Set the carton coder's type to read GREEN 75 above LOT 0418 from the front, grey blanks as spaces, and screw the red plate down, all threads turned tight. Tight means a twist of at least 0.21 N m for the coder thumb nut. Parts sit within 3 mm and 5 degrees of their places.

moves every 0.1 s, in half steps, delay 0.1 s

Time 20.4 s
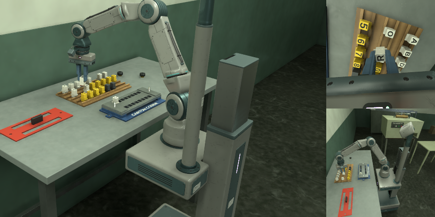C526 R423659642499600500401499513019e500571614

R564490469502376499500e560472483
R566498468501376498500
R564498469501376498500
R565500471499376498500
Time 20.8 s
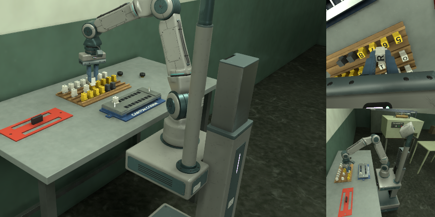C526 R436657636500600501426500433019e512565610

R565500471500376500500
R567500470500378500500
R564498469502378499500
R563500471501380498500
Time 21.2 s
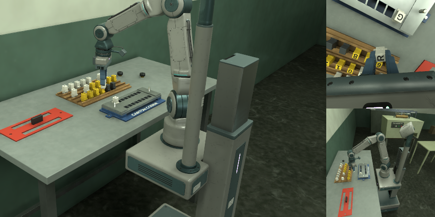C526 R450657630499600500503500400019e522560602

R561502472501384498500
R561508472500398500500
R561514472500414500500
R544528480500446500500
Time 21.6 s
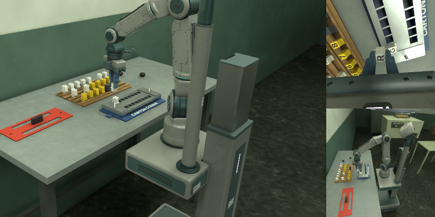C526 R462658625499600500571501430019e528557586

R526542489499476498500
R509542496
R502528499500498500500
R499512498
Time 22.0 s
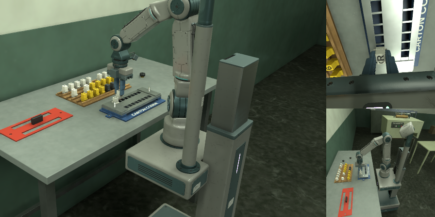C526 R467666622500600500582500443019e528557583

R500504500
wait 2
R500502500
R500506500
R498510501
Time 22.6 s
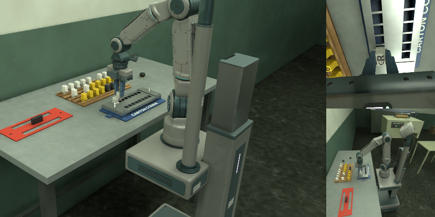C526 R467667622500600500582500443019e528557584

R498510501
R500510500
R502512499
R500512500
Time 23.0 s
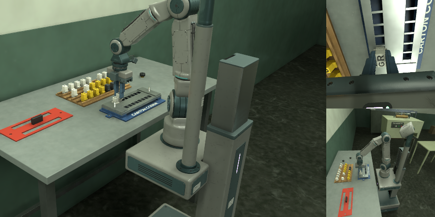C526 R467669622500600500582500443019e528557587

R500512500
R500508500
hold
R500502500
